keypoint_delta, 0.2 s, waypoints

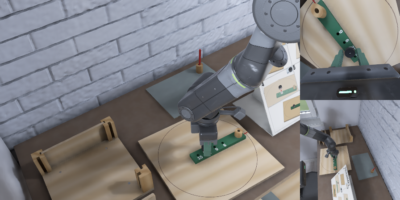R 87 766 610, 0 100 0, -4 0 -100, 39. Base. Camera 814, -7 67 73, 99 11 0

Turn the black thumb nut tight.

R500500500457499484545499517 B500500500
